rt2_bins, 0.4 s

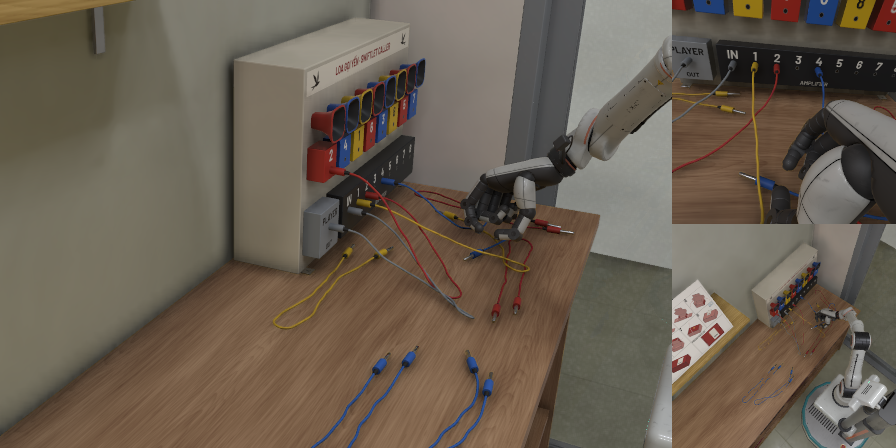R 552 -309 36, 13 45 -88, 96 -27 1, 11, tips 24 44 155, 25 90 156, 9 62 105, -14 57 93, -30 56 84. Base. Camera 173 1243 684, 39 -84 -37, -90 -43 4

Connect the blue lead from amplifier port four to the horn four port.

0 134 134 103 129 129 115 235 128 128 128 128 128 128 128 128 128 128 128 128 128 128 128 128 128 128
